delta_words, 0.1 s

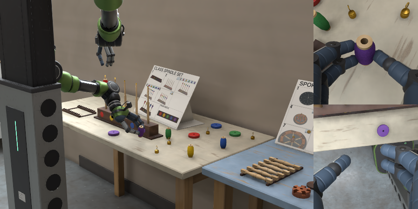R -260 393 2241, 6 100 -4, 66 -7 -75, 41, tips 0 -30 146, 12 28 147, -12 29 147. L -86 668 1991, 74 66 -10, -37 28 -89, 20, tips 0 18 145, 12 -22 146, -12 -17 146. Base. Camera 740, 0 26 96, 100 0 0

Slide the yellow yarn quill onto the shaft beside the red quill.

R right 0 close 1t500500500i500501500m500500500 L down 2 tipnear 10 ccw 4 tipright 3 close 15t500492497i500503499m500510496 B500500500
